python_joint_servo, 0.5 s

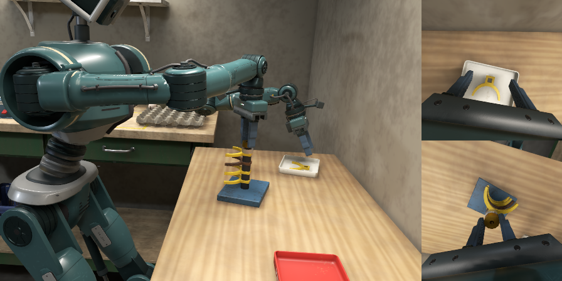R joints 94 -2 -85 69 -88 96 -142, 476 78 161, 0 0 -100, -54 84 0, 31. L joints 63 35 -41 58 -128 78 1, 673 354 78, 42 -6 -90, -13 -99 0, 80. Torso joints 390. Base. Camera 539 -948 441, -16 95 -27, 98 17 4
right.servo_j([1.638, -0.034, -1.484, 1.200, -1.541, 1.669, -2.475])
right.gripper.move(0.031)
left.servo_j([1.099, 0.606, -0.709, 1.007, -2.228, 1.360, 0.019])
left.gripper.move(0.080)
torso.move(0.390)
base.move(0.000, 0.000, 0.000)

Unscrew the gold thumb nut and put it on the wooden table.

right.servo_j([1.641, -0.035, -1.480, 1.197, -1.539, 1.673, -2.573])
right.gripper.move(0.001)
